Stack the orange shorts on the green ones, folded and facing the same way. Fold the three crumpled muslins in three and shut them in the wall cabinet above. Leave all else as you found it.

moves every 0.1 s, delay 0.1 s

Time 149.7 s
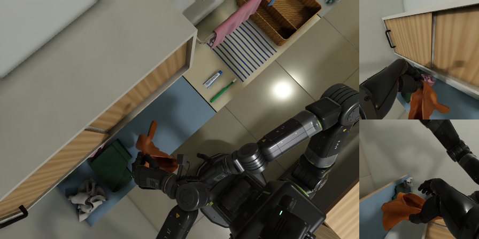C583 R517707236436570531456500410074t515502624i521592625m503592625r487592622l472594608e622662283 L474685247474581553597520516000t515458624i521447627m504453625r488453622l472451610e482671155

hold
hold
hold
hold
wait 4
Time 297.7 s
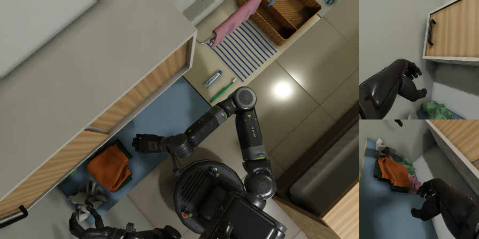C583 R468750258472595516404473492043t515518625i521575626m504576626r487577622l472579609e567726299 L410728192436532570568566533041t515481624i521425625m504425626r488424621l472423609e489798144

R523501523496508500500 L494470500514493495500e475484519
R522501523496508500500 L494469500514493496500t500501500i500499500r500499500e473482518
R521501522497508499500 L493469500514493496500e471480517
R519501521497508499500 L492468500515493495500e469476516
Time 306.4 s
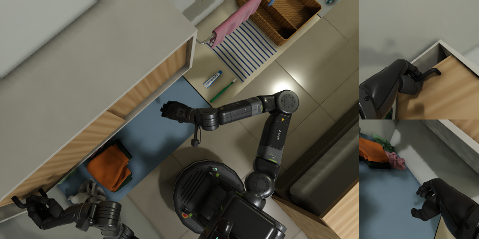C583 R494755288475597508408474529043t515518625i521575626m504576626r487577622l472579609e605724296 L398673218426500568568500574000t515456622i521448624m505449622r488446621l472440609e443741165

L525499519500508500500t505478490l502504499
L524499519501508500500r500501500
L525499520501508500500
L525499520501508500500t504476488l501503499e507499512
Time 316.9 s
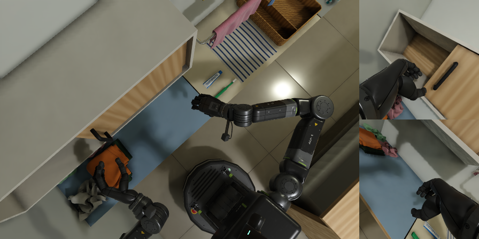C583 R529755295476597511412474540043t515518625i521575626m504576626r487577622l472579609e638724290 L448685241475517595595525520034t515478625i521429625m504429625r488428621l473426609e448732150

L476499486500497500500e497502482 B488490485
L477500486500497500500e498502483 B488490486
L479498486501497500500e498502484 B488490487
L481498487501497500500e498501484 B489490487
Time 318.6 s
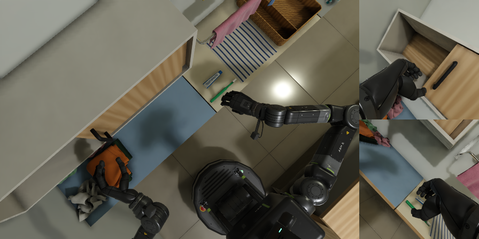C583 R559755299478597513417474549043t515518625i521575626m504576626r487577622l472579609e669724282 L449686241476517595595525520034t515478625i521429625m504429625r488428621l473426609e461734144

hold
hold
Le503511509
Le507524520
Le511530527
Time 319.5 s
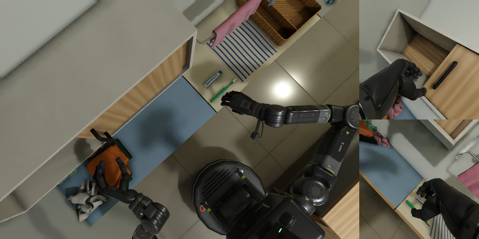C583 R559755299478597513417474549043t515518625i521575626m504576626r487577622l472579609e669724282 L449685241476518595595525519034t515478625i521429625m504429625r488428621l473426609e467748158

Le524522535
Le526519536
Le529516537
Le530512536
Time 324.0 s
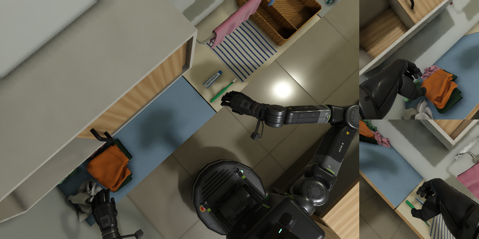C583 R559754298478597513417474549043t515518625i521575626m504576626r487577622l472579609e669724282 L432744205481587546532550420033t515477625i521430625m504429625r488429621l472427609e478765112

L497511493496503504500t500499500m500501500
L494524486491505507500m499500500
L492531483489507508500m500501500
L491531483489507509500t500498499m500499500r500501500l500501500
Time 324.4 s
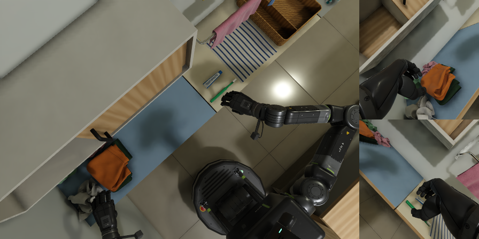C583 R559755298478597513417474549043t515518625i521575626m504576626r487577622l472579609e669724282 L430751201477589540525545414032t515477625i521430625m504430625r488429621l472427609e479765110

L491532483489507509500t500499500i500501500m500501500
L492533483489507508500i500499500m500499500
L492534483489507508500t501496500i500502500m500501500
L492531484490506508500t501500500i500501500
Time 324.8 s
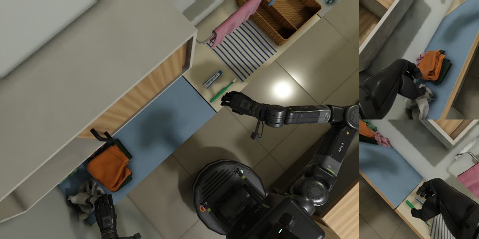C583 R559754298478597513417474549043t515518625i521575626m504576626r487577622l472579609e669724282 L426765193470591528510533406031t515476625i521430625m504429625r488430621l472428609e482765104

L495519490494504505500t500501500
L498506496497501502500
hold
hold
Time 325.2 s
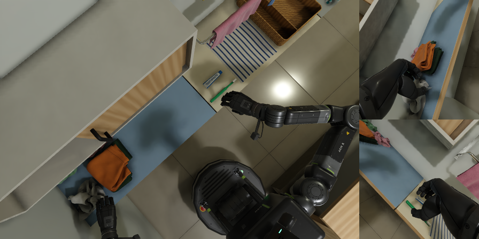C583 R559754298478597513417474549043t515518625i521575626m504576626r487577622l472579609e669724282 L424772190465591523504526403030t515476624i521431625m504430625r488430621l472428609e484765101

L503499501504495500500i500499500e507510502
L504499502507490500500
L504499502508487500500
L503498502509487500500t500501500r500499500
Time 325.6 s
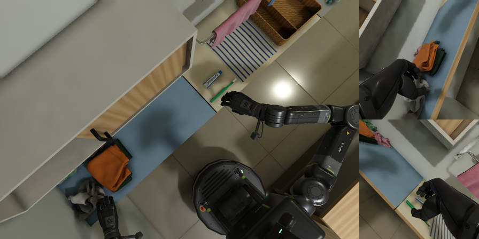C583 R559754298478597513417474549043t515518625i521575626m504576626r487577622l472579609e669724282 L424772190463589525513532406030t515476624i521430625m504430625r488430621l472428609e486769101

L503499502509488500500
L502499502508488501500m500499500l500499500
L501499501508487501500
L502499501508487500500i500499500
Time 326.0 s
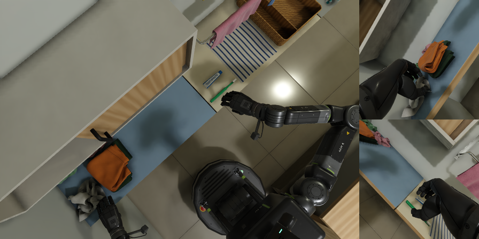C583 R559754298478597513417474549043t515518625i521575626m504576626r487577622l472579609e669724282 L425772191457586529530543415032t515477624i521430625m504430625r488429621l472427609e492776103

L502500501508487500500
L501499501508488500500t500501500
L500500501509488500500
L500499502508487501500m500499500r500499500
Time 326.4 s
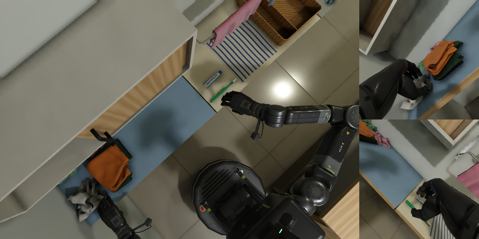C583 R559754298478597513417474549043t515518625i521575626m504576626r487577622l472579609e669724282 L425772192452582531545553428033t515477624i521429625m504429625r488429621l472427609e500785108

L500500502508487501500
L500499501508488500500
L499500501508488500500
L499501501508487500500
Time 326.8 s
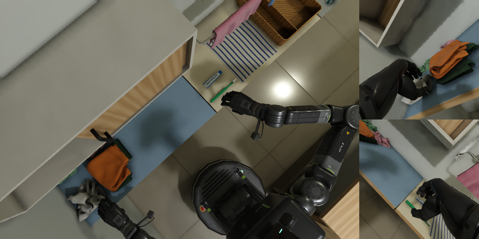C583 R559754298478597513417474549043t515518625i521575626m504576626r487577622l472579609e669724282 L425772193446578531557561445034t515477624i521429625m504429625r488428621l472427609e508793117

L498503501508487500500
L496505501508487501500
L494507501508487501500e521510528
L493507501508488500500e516507522
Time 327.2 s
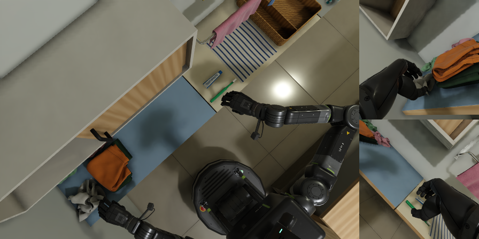C583 R559755298478597513417474549043t515518625i521575626m504576626r487577622l472579609e669724282 L423773193440574530565567464034t515477624i521429625m504428625r488428621l472427609e517799130

L493507501508488500500e513504519
L492506501508488500500e512503520
L492504501507489501500e508502518
L493502500505492501500e505501514
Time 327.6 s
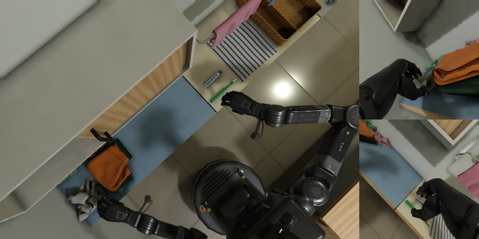C583 R559754298478597513417474549043t515518625i521575626m504576626r487577622l472579609e669724282 L420776194435571528570570484034t515477624i521429625m504428625r488428621l472427609e523801139

L496501500503496500500e502500508
hold
hold
hold
hold
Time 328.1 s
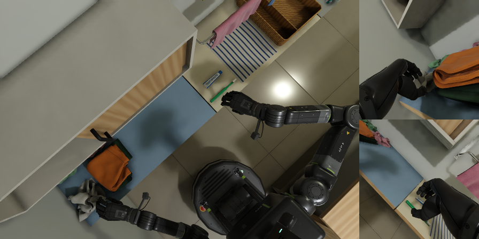C583 R559755299478597513417474549043t515518625i521575626m504576626r487577622l472579609e669724282 L418777194433570527570571491034t515477624i521429625m504428625r488428621l472427609e524801143

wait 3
L497500498
L493500498e492498493
L492500498e488498490
L492500498e489498490
L493500498e490498491
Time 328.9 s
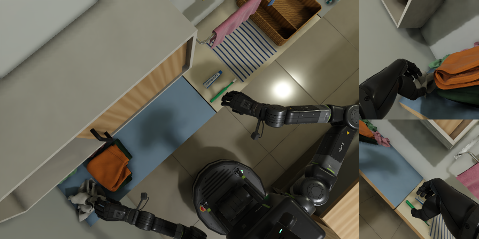C583 R559755298478597513417474549043t515518625i521575626m504576626r487577622l472579609e669724282 L416777194433570527570571491034t515477624i521429625m504428625r488428621l472427609e521801141

L493499499e490497492
L493500499e490497492
L493500499e491497492
L495499499e494498495
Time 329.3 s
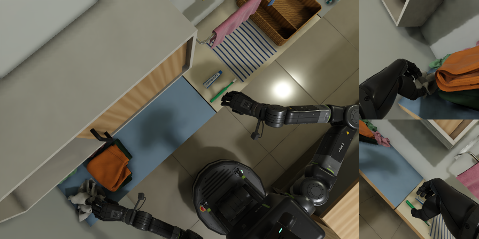C583 R559755298478597513417474549043t515518625i521575626m504576626r487577622l472579609e669724282 L413777194434570526570570491034t515477624i521429625m504428625r488428621l472427609e517799137

Le498499498
L500499499
hold
Lt500498500i500502500m500502500r500502500l500502500
Lt500496499i500501500m500501500r500506500l500505500
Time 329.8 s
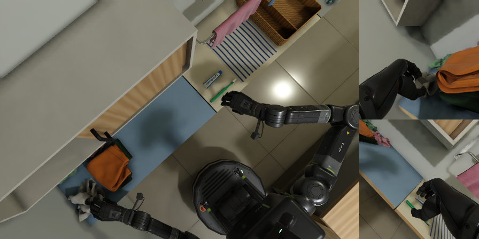C583 R559755298478597513417474549043t515518625i521575626m504576626r487577622l472579609e669724282 L412777193433570527570571491034t515477624i521429625m504428625r488428621l472427609e516799136

Lt501491498i500504499m500502499
Lt500499500i499500500m500500501r500502500l500501500
Lt500496500i500502500m500501500r500502500l500502500
Lt499502501i500500501r500500501l500500499
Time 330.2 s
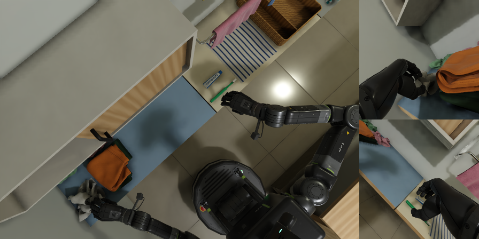C583 R559755298478597513417474549043t515518625i521575626m504576626r487577622l472579609e669724282 L412777193433570527570571491027t515472624i521432625m504430625r488433621l472431609e516799136

L500500499t500499500i500501500r500502500l500502500
Lt501491498i500505499m500504499r500503500l500503500
Lt500501500i500501500m500501500r500500499l500500501
Lt500496499i500503499m500501500r500502500l500502500
Lt499503502i500500501m500501501r499500500l500501500
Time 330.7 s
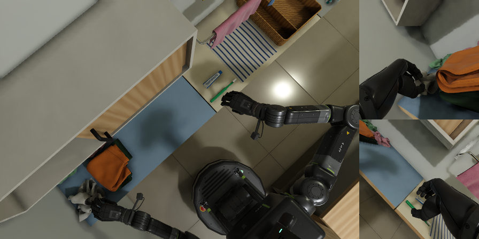C583 R559755298478597513417474549043t515518625i521575626m504576626r487577622l472579609e669724282 L412778193433570527570571491020t516469623i521435625m504433625r488435621l472433610e516799136

Lt500501500i500500501m500500501r500502500l500503500
Lt501492498i500505499m500503499r500502500
Lt500498500i500504500m500504500
Lm500505500
hold
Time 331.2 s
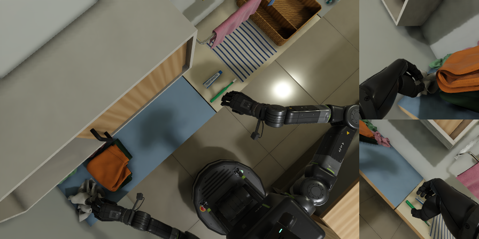C583 R559755298478597513417474549043t515518625i521575626m504576626r487577622l472579609e669724282 L412778193433570527570571491013t516465623i521439625m504436625r487438622l472436610e516799136

Lt500497499i500502499m500500499r500505500l500505500
L499500499t500499500i500503500m500502500r500502500l500503500
Lt500498500i500502500m500501500r500505500l500505500
Lt501491497i500505498m500503499
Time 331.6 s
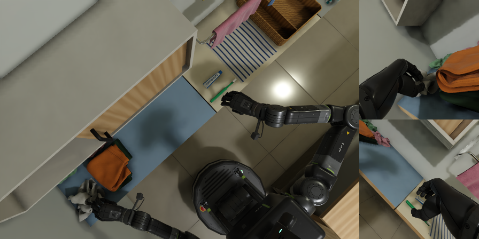C583 R559755298478597513417474549043t515518625i521575626m504576626r487577622l472579609e669724282 L411778193433570527570571491011t515465624i521441625m504439625r487441622l472439610e516799136

Lt500500501i500501500m500501500r500499500l500499499
Lt500499500i500502500r500502500l500501499
Lt500493498i500504499m500502500l500502500
Lt499499500i500502500m500504500r500501500l500501500
Lt499500502i500502501r500505500l500505500
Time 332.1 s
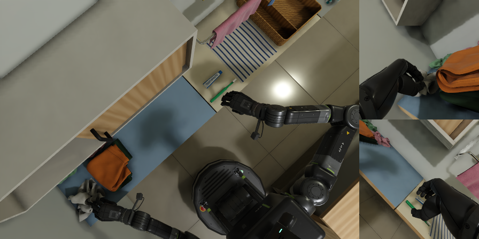C583 R559755298478597513417474549043t515518625i521575626m504576626r487577622l472579609e669724282 L411778193433570527570571491006t516462624i521444625m504440625r487444622l472441609e516799136

Lt499501502m500504501r500505500l500505500
Lt500497500i500504500m500504500r500506500l500505500
Lt500494500i500505500m500505500r500505500l500505500
Li500505499m500505500
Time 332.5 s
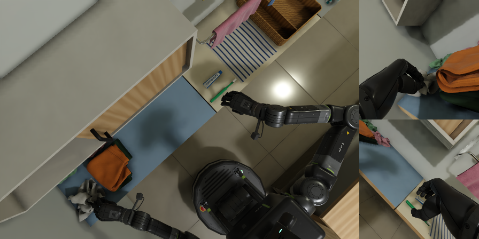C583 R559755298478597513417474549043t515518625i521575626m504576626r487577622l472579609e669724282 L411778193433570527570571491000t515460624i521447626m504446625r487450622l472447609e516799136

Lt500495500i500506499m500505500
Lt501494499i500504499m500503500
Lt502485495i499509497m500503498
Lt503471488i498516493m501508496
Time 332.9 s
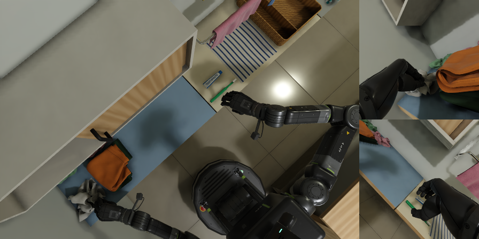C583 R559755298478597513417474549043t515518625i521575626m504576626r487577622l472579609e669724282 L411778193433570527570571491000t514459626i522449626m504450626r487453622l472451609e516799136

Lt505464483i497520491m501510495
hold
Lt506467484
hold
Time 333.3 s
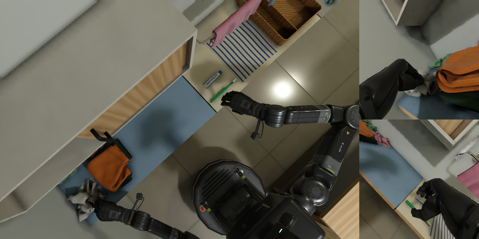C583 R559755298478597513417474549043t515518625i521575626m504576626r487577622l472579609e669724282 L411778193433570527570571491000t513454624i521450626m504450626r487453622l472451609e516799136

Lm501511494
hold
L501496499500501500500
L502490499499503499500t505468484
L503485498498505499500
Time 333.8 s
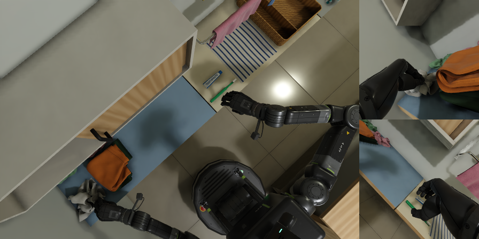C583 R559755298478597513417474549043t515518625i521575626m504576626r487577622l472579609e669724282 L412777193434570527570571490000t514454625i522450626m506450626r487453622l472451609e515799135

L503482498498505499500
L503483498499505498500
L503482498499506498500
L503486498
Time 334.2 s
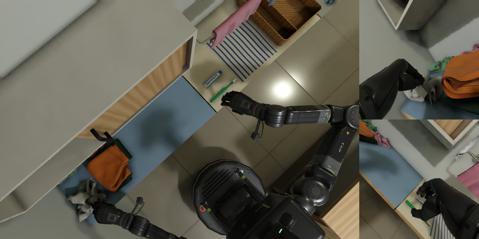C583 R559754298478597513417474549043t515518625i521575626m504576626r487577622l472579609e669724282 L413771193437572530571569484000t514454625i522450626m506450626r487453622l472451609e509796130

L502493499500502500500t501503500i499500500m498500499r500496500l500496500
L500498500t500504499i500499500m498499499
Lt500503499m498499500
L500499499t500499498
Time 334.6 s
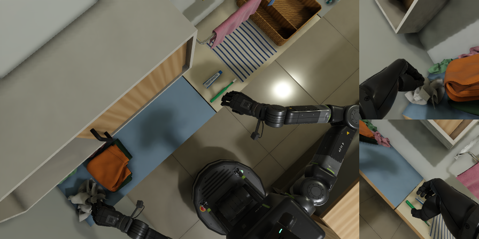C583 R559755298478597513417474549043t515518625i521575626m504576626r487577622l472579609e669724282 L414768193439572532570568480000t514456625i522449626m505450626r487451622l472449609e506794127

Lt500496498i500502499m500501500
Li499503499
L504500499502497499500i500502499m500501499
L510501497505493498500t501500500i500499500m500498500r500498500l500498500
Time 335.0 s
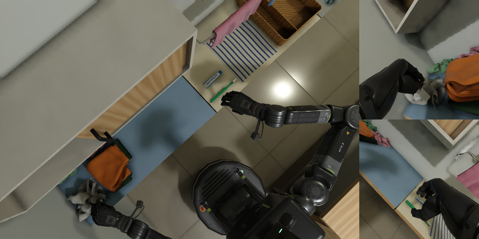C583 R559755298478597513417474549043t515518625i521575626m504576626r487577622l472579609e669724282 L414768193439572532570568480000t513457623i522449626m504449626r487449622l472447609e506794127

L515503496508489497500t501506500i501493501m500494500r500494500l500494500
L515504496509488497500t501507501i501492501m500493501r500494500e524511522
L513505497509488496500t501507501i499495500m500495500r500495500l500495500e518507516
L511505497509488496500i498498499m500497499r500497500l500497500e514505511
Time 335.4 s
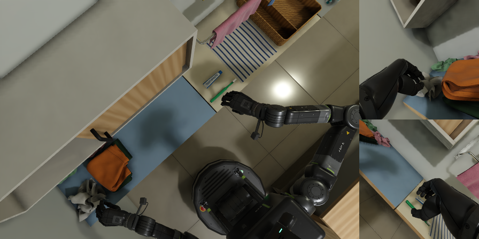C583 R559755299478597513417474549043t515518625i521575626m504576626r487577622l472579609e669724282 L419769191437572530575566500005t514463624i523442626m503443626r487443622l472441609e515799135

L510506497509488496500t501503500i498498499m501497499r500496500l500496500e512504510
L509506498509488497500t500502500e510503509
L507507499509488497500t500503500i500497500m500497500r500497500l500497500e508502509
L505507499508488497500e505501508
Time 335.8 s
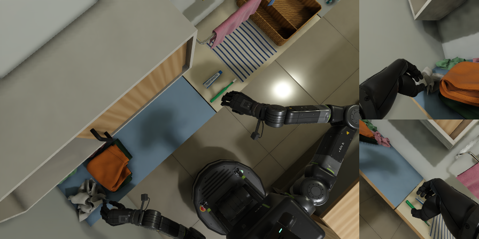C583 R559755298478597513417474549043t515518625i521575626m504576626r487577622l472579609e669724282 L423772190436571529576561522012t515466624i521440625m504440625r487439622l473437609e520800140

L505508499509488496500t500503500i500497500m500497500r500498500l500498500e503500508
L504507499509488496500m500498500r500498500l500498500e501499507
L503508499509489496500t500503500i500497500m500498500r500497500l500497500e499499506
L502508499509488496500t500502500e497499506
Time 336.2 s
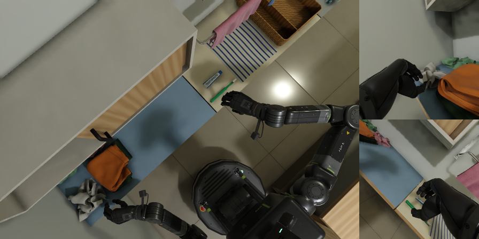C583 R559754299478597513417474549043t515518625i521575626m504576626r487577622l472579609e669724282 L425775190434571527574552543018t515469624i521437625m504437625r487437622l473434609e522801143

L501509500508489497500t500502500i500498500m500498500r500498500l500498500e496499505
L499509500506492498500e497499503
L497511500503496498500e495499497
L495511500501498499500e490498489
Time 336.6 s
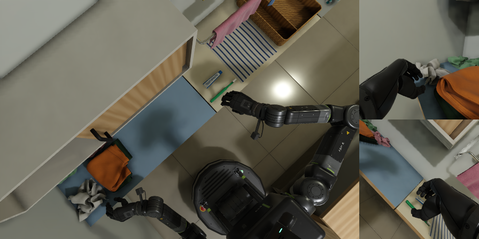C583 R559755299478597513417474549043t515518625i521575626m504576626r487577622l472579609e669724282 L425780190434571525569544558022t515472624i521435625m504435625r487434622l473432609e521800145

L493510501e488497487
L492507501e488497490
L492504502e490497495
L492502502e492497500
